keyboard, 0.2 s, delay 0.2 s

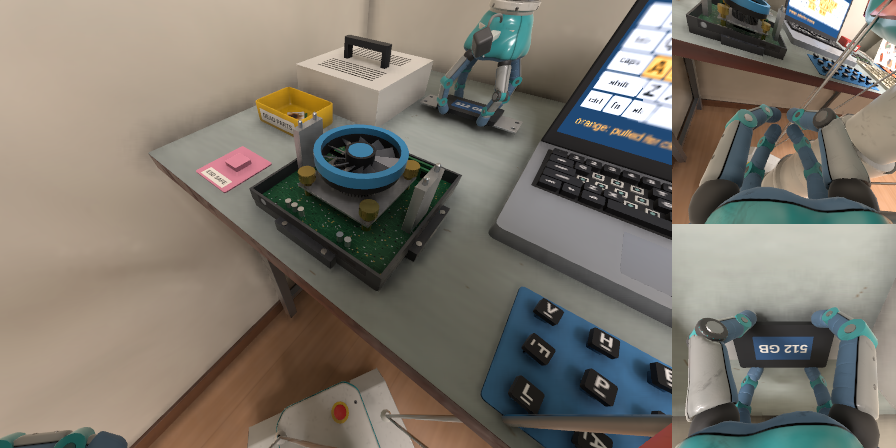R 234 194 431, -1 100 0, -9 0 100, 77, tips 0 -45 123, 45 0 123, 0 45 123, -45 0 123. L -126 193 -26, 81 26 52, 41 -89 -19, 13, tips 0 14 123, 13 0 124, 0 -13 124, -13 0 123. Base. Head -21 50. Camera 1065, 0 77 64, 100 0 0

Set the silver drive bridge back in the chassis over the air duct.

R> a17 r23 s16 x14 L> x1
